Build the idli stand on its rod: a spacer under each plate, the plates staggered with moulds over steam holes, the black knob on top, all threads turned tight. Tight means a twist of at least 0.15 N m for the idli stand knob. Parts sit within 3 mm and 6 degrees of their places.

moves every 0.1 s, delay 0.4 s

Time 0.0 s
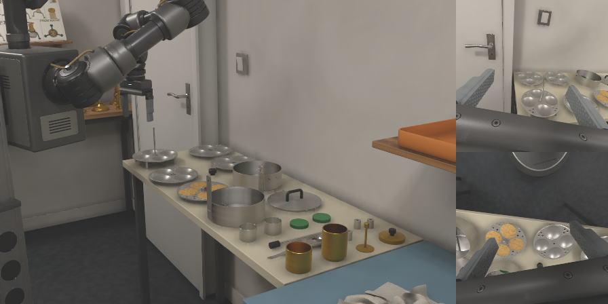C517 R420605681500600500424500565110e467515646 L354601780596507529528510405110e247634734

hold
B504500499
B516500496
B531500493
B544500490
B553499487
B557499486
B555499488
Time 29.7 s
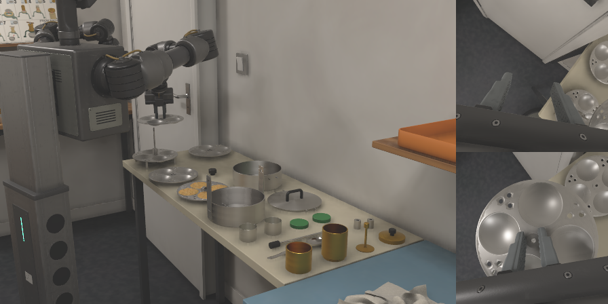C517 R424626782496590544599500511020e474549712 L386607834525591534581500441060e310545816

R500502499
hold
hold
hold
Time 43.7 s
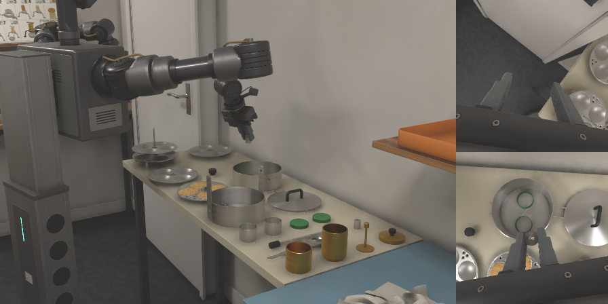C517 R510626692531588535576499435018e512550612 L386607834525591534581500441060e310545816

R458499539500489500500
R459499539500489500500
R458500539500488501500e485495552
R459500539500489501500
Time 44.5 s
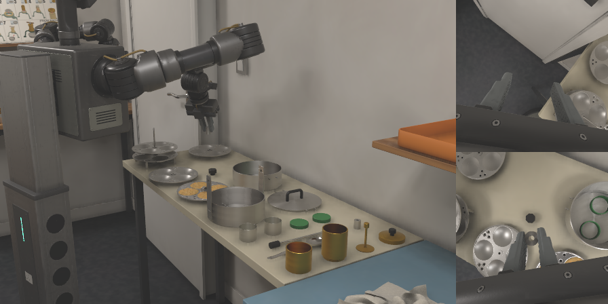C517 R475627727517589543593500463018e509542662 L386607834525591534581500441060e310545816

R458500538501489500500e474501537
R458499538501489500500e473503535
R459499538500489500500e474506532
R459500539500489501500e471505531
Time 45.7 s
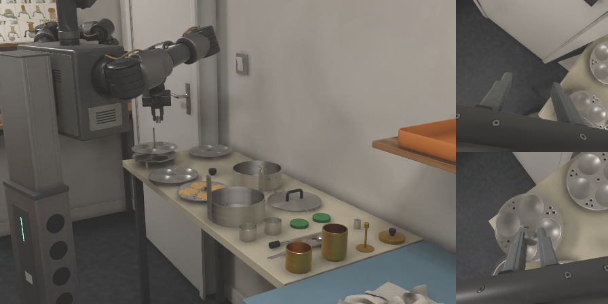C517 R423627777495589546599499511018e475546710 L386607834525591534581500441060e310545816

hold
hold
R501500499
R501501499500499500500
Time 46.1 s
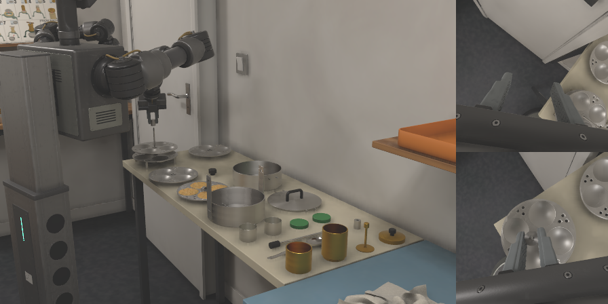C517 R418632782494588546599499515018e470550715 L386607834525591534581500441060e310545816

R501502499
R501503499
R501504500
R500505500
R500505500
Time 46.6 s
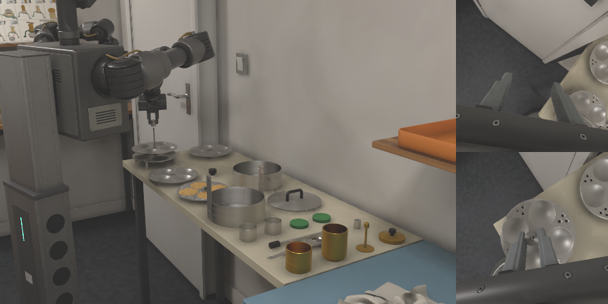C517 R419632782493588546599499515018e470551715 L386607834525591534581500441060e310545816

R500504499
R500504499
R500505500
R500505500
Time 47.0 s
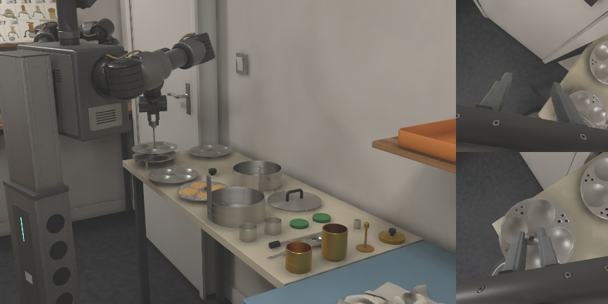C517 R419634782493588546599499516018e470552715 L386607834525591534581500441060e310545816

R500504500
R500504500
R500505500
R500505499
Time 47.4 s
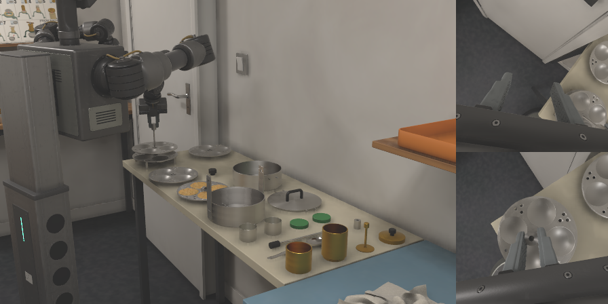C517 R419636781493588546599499516018e470554715 L386607834525591534581500441060e310545816

hold
hold
hold
R500503499
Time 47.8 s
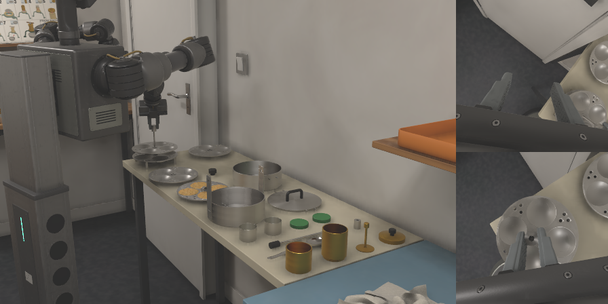C517 R419637782493588547599499516018e470555715 L386607834525591534581500441060e310545816

R500501499
R500500499
R499500499
R499501499
R500502499
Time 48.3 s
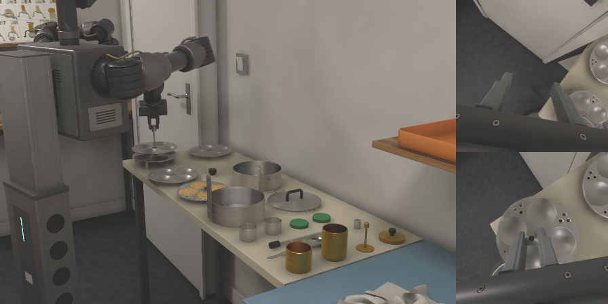C517 R419637782493588547599499516018e470555715 L386607834525591534581500441060e310545816

R500503500
R500503500
R500502500
hold
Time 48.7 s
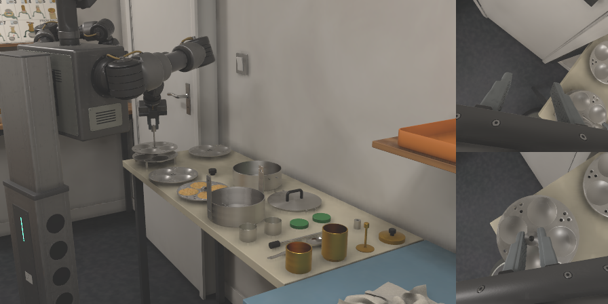C517 R419637781493588546599499516018e470555715 L386607834525591534581500441060e310545816

R500500499
hold
hold
R500503500
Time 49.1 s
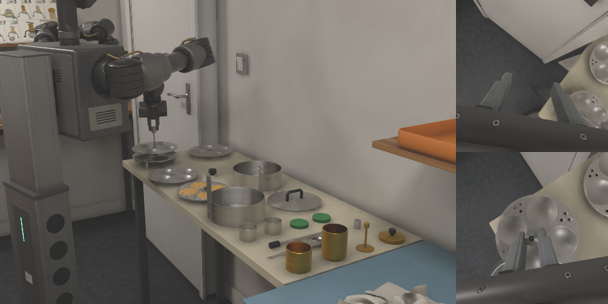C517 R419638781493588546599499516018e470556715 L386607834525591534581500441060e310545816

R500507500
R500515500
R500523500
R500526500
R501524500
R500519500
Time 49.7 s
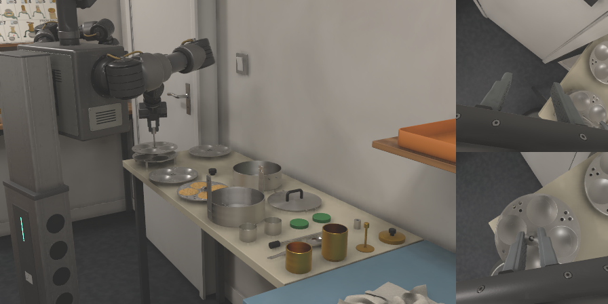C517 R419640781493588546599499516018e470557715 L386607834525591534581500441060e310545816

R500513499500500500524
R500506499
hold
hold
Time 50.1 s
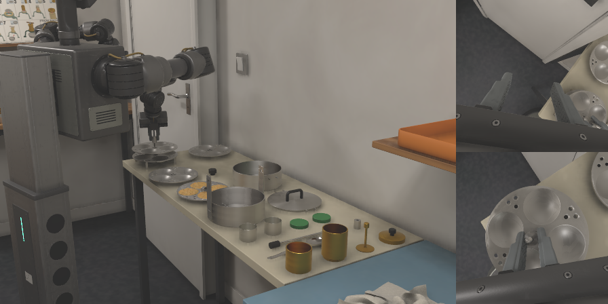C517 R419650781493588546599499516018e470565716 L386607834525591534581500441060e310545816

R500500500
hold
hold
hold
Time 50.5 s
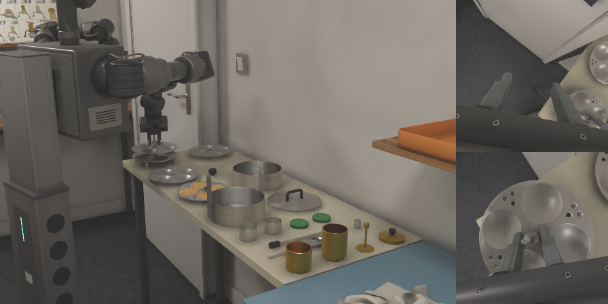C517 R419654781493588546599499516033e470567716 L386607834525591534581500441060e310545816

R501494497500500500494e502493500
R502488492e505488498
R506482481499498500500e514484491
R511479470499497500500e522479485
R518485460499495500500
R523493454498494500500
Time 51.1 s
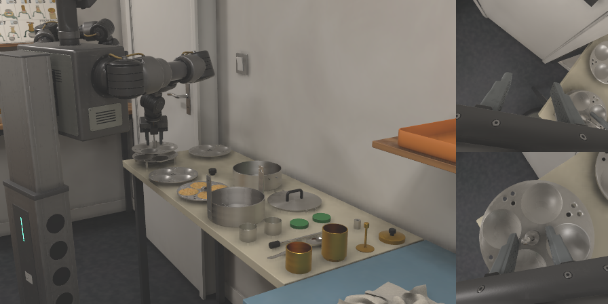C517 R419653781493588546599499516042e470566716 L386607834525591534581500441060e310545816

R525498451497494500500
R525501450497493499500
R525501450497493499500
R524501452497493499500
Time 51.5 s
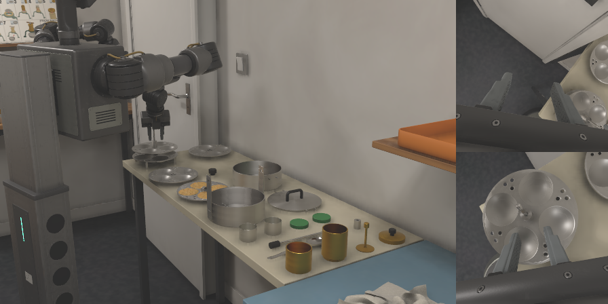C517 R423646769491589545598499520036e478559710 L386608834525591534581500441060e310545816

R523504455498494499500e527499465
R520508460498494500500
R514515472498495500500
R508521484498496500500
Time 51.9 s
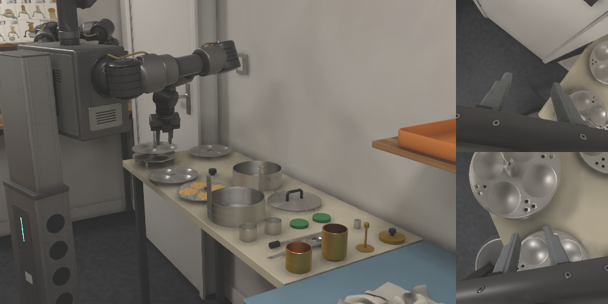C517 R433645748488590541596499529036e493557696 L386607834525591534581500441060e310545816

R503519493
R501513499499499500500
R500507500
hold
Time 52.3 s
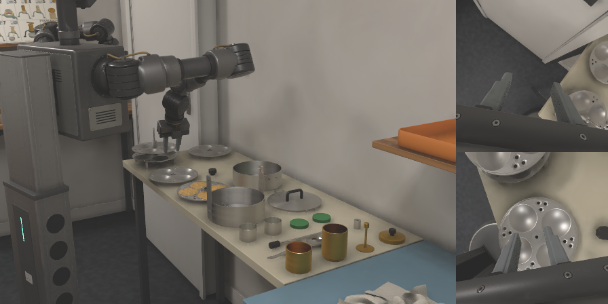C517 R441649731485591538593500538036e503560682 L386607833525591534581500441060e310545816

hold
hold
R500504501
R499509502
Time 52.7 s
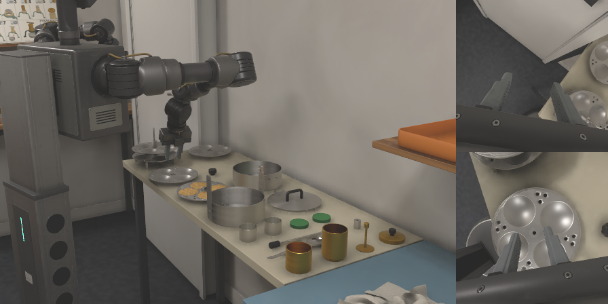C517 R442655730484592536592500540036e505566680 L386607834525591534581500441060e310545816

R499517503
R499523503
R498522502
R499518502
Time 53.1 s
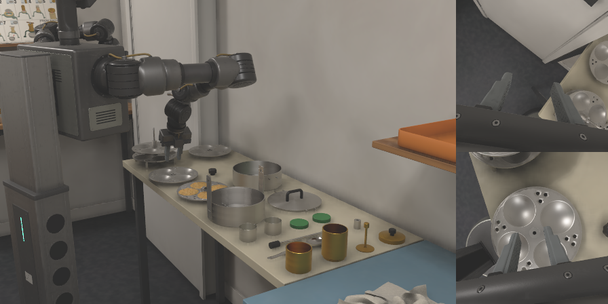C517 R442656730484592536592500540036e505566680 L386607834525591534581500441060e310545816

R499514501
R499510501
R500507500e499503501
R501505500
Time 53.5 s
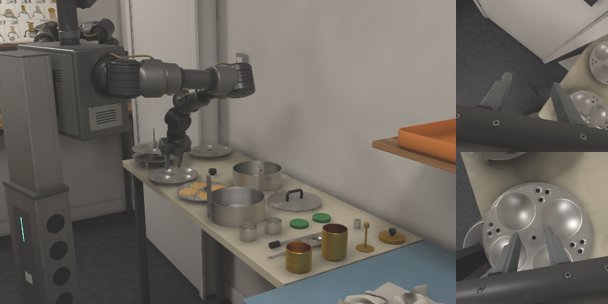C517 R442665731484592536592500540036e504574680 L386607834525591534581500441060e310545816

R500503500
hold
hold
R500501500500500500464
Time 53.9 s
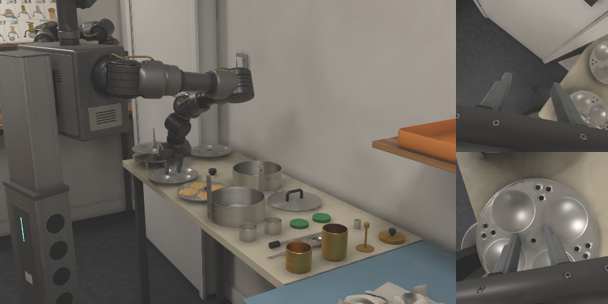C517 R441669731484592536592500540036e503578680 L386607834525591534581500441060e310545816

hold
hold
hold
hold
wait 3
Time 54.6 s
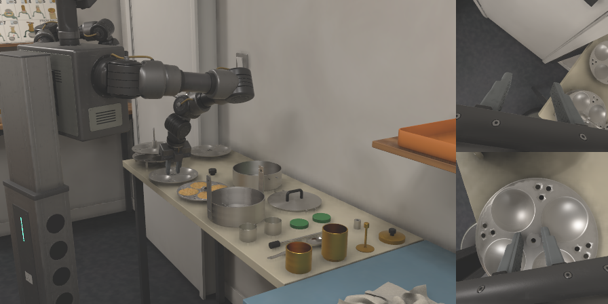C517 R442669731484592536592500540022e503578680 L386607834525591534581500441060e310545816

R500495500
R500487500
R500472501500501500500
R499459500
R499450501500501500500
R497447504500502500500e494448507
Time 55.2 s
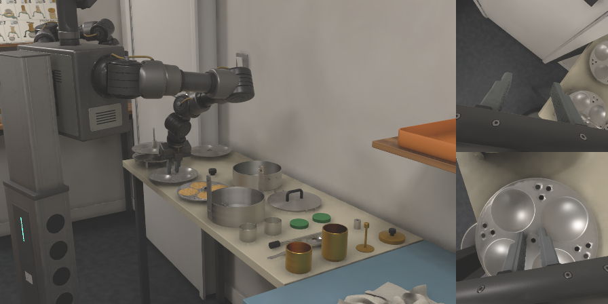C517 R442668731484592536592500540020e503578680 L386607834525591534581500441060e310545816

R494448511500503500500e488447511
R491451520499504500500
R486459530499505500500
R482468539500506500500
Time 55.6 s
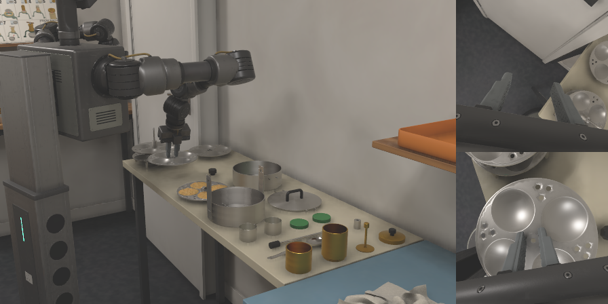C517 R441650732485592537592500538020e504564682 L386607834525591534581500441060e310545816

R479480545501507500500
R478488548501507500500
R477495548500507500500e463496534
R477499548500507500500e461499533
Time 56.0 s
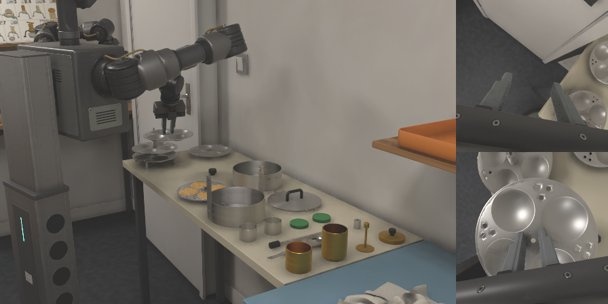C517 R437630742487592537595500532020e497544688 L386607834525591534581500441060e310545816

R478500547501506500500
R480500544501505500500
R484505536501505500500
R489510526501504500500
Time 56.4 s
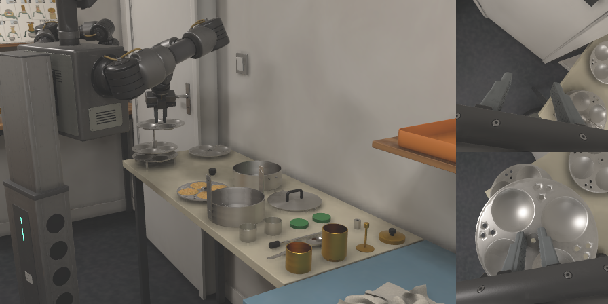C517 R427626763491592538598500521020e482539702 L386607834525591534581500441060e310545816

R495512514
R499510505
R500506500
hold
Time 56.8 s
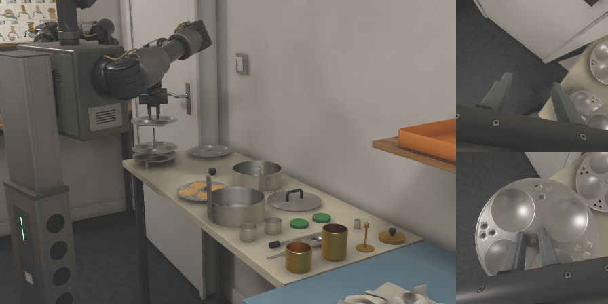C517 R419627780494592538599500514020e467542714 L386607834525591534581500441060e310545816

hold
hold
hold
R500502499500501499500
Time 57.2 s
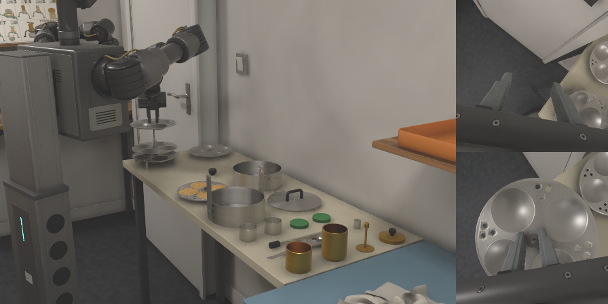C517 R419631783495592539599500513020e464545717 L386607834525591534581500441060e310545816

R500504499500501498500
R500505499
R500505500
R500506500
R500506499
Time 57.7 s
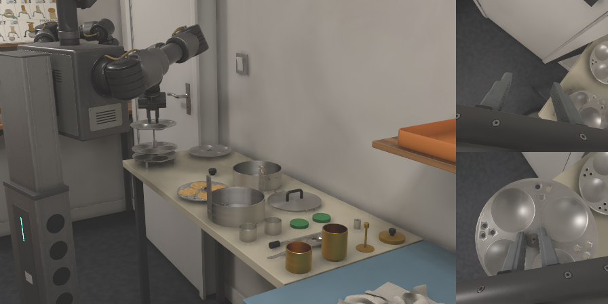C517 R418632783496592539599499512020e464545717 L386607834525591534581500441060e310545816

R500505499
R500505499
R500505500
R500505500
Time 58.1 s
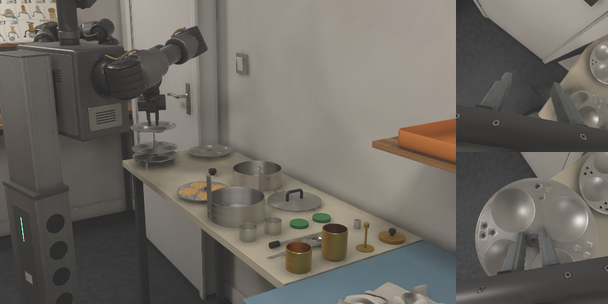C517 R419634783497592539599499512020e463547718 L386607834525591534581500441060e310545816

R500505500
R499505499
R499505499
R500505499
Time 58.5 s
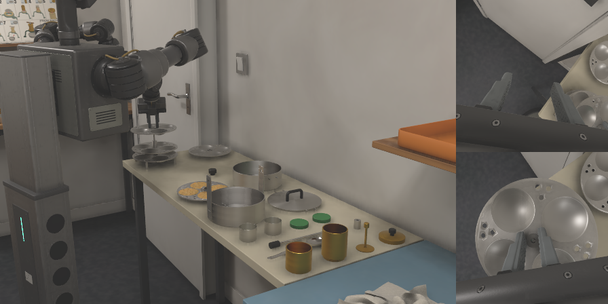C517 R419637783497592539599499512020e463549718 L386607834525591534581500441060e310545816

hold
hold
hold
R500504500
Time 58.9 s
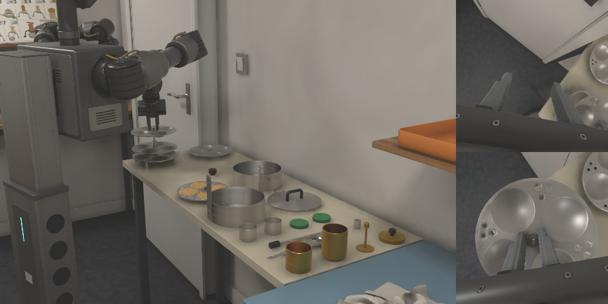C517 R418639782497592539599498512020e463550718 L386607834525591534581500441060e310545816

R500509500
R500515500
R500518500
R500515500
R500509500500500500516
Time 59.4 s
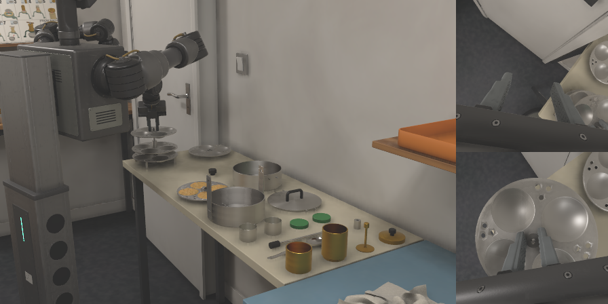C517 R418640782497592539599499512020e463551718 L386607834525591534581500441060e310545816

R500504499
R500501499
hold
hold
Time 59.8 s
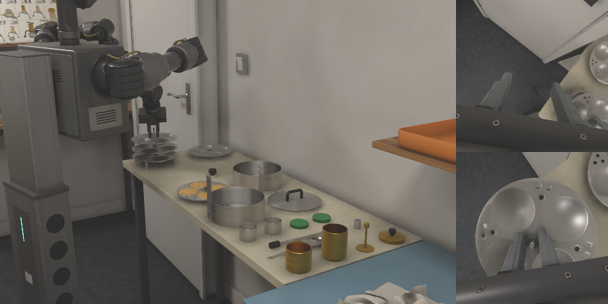C517 R418647783497592539599499512020e463556719 L386607834525591534581500441060e310545816

hold
R501494497501500500506
R502486493501501500500
R506475486500503500500
R511467478500505500500e512470489
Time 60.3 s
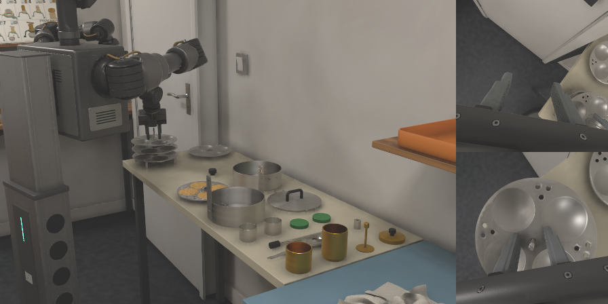C517 R418648783497592539599499512036e463557719 L386607834525591534581500441060e310545816

R521465471500507500500
R530471466500509500500
R538482465500511500500
R544491465500512500500
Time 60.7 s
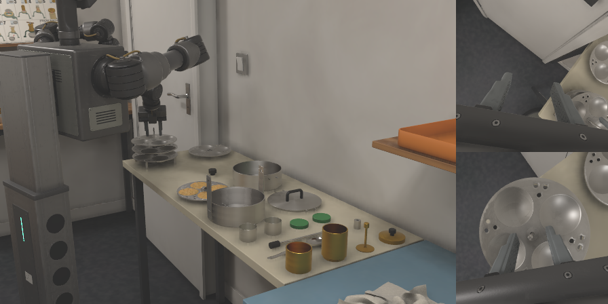C517 R419642779497592539599499510042e465553718 L386607834525591534581500441060e310545816

R546497465500513500500
R547499465500513499500e530493470
R546500464500513499500e529493468
R545500465500512500500e528495466
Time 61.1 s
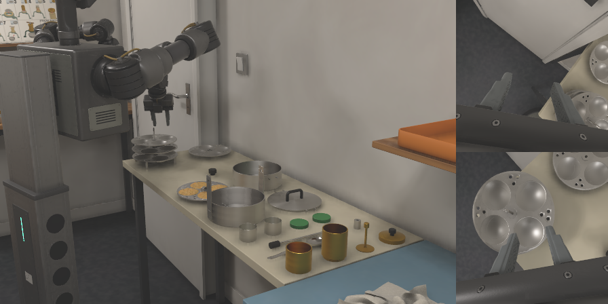C517 R431630766503591540600498497042e476542708 L386607834525591534581500441060e310545816

R546501464500512500500
R546500464500513499500
R546500464500513499500
R544500464500512500500
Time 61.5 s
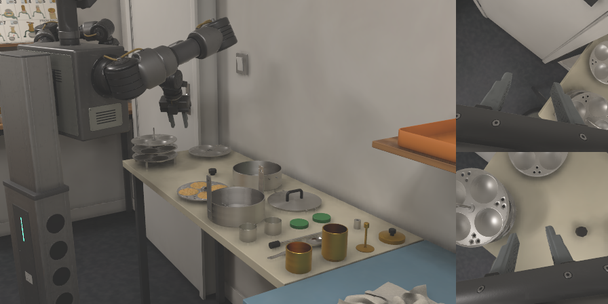C517 R451629750511591540598498478042e490539695 L386607834525591534581500441060e310545816

R544500462500513500500e521500454
R543500462500513499500e518499454
R543500461500513499500e516502452
R542500460500513500500e514503448
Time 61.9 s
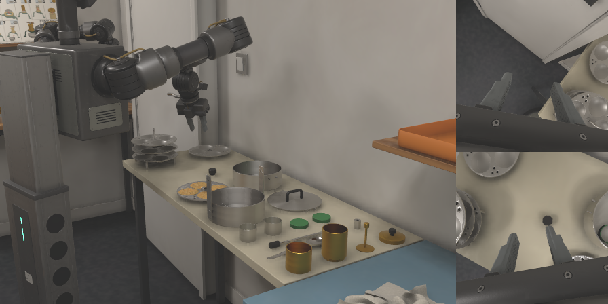C517 R470629735518591538592498460042e502538677 L386607834525591534581500441060e310545816

R541500460500512500500
R540500459500512499500
R539500458500513499500
R538499458500513499500
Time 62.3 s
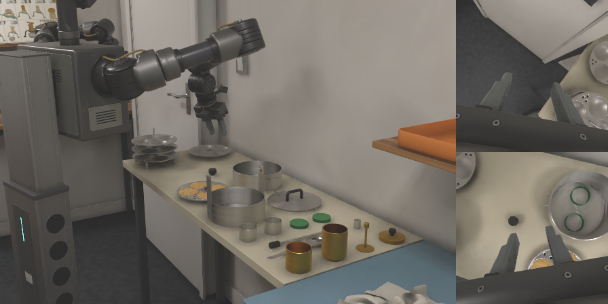C517 R489629718526591534583498444042e510539656 L386607834525591534581500441060e310545816

R538499456500513499500
R537500455500513499500e495510446
R536500455501512500500e491511449
R535500455501512500500
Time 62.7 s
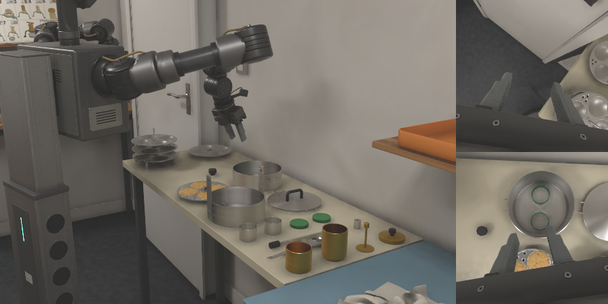C517 R506629700532590529571498429042e513543633 L386607834525591534581500441060e310545816

R534500454500513499500
R534500454500513499500
R534499454500513499500
R533500453500512499500
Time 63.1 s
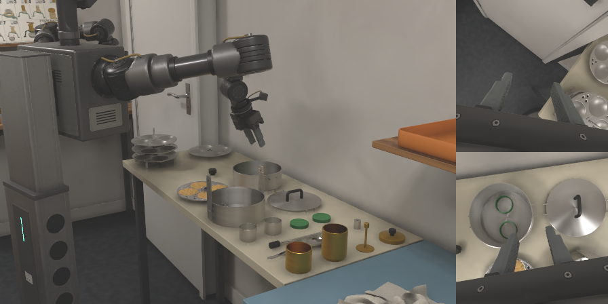C517 R522629680537590523556498417042e511548609 L386607834525591534581500441060e310545816

R532500453500512499500
R533500452500513499500
R533500453500513499500
R533501454500513499500
